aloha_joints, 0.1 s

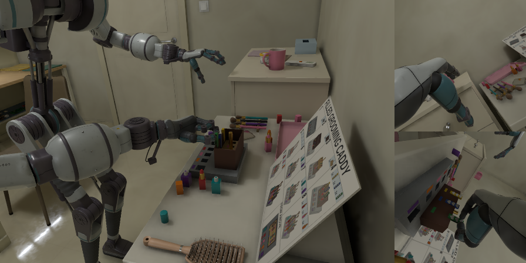R joints 36 42 -57 115 -52 -26 6, 658 -45 137, 99 -8 -10, 8 99 7, 1, tips 25 42 134, 27 71 135, 9 56 79. L joints -38 52 32 126 -23 -7 80, 491 498 206, 67 -6 -74, -74 7 -67, 119, tips 22 14 152, 30 -130 154, 6 -130 154. Torso joints 517. Base. Camera 864 -794 528, -31 84 -44, 95 31 -7
[-0.665, 0.914, 0.562, 2.206, -0.401, -0.121, 1.398, 1.00, 0.022, 0.014, 0.152, 0.030, -0.130, 0.154, 0.006, -0.130, 0.154, 0.625, 0.728, -1.000, 2.001, -0.907, -0.446, 0.113, 0.01, 0.025, 0.042, 0.134, 0.027, 0.071, 0.135, 0.009, 0.056, 0.079, 0.517, 0.000, 0.000, 0.000]

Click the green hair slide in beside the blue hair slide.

[-0.665, 0.914, 0.563, 2.206, -0.401, -0.121, 1.398, 1.00, 0.022, 0.014, 0.152, 0.030, -0.130, 0.154, 0.006, -0.130, 0.154, 0.608, 0.717, -0.988, 1.984, -0.938, -0.432, 0.130, 0.00, 0.025, 0.047, 0.132, 0.028, 0.065, 0.132, 0.009, 0.056, 0.079, 0.517, 0.000, 0.000, 0.000]
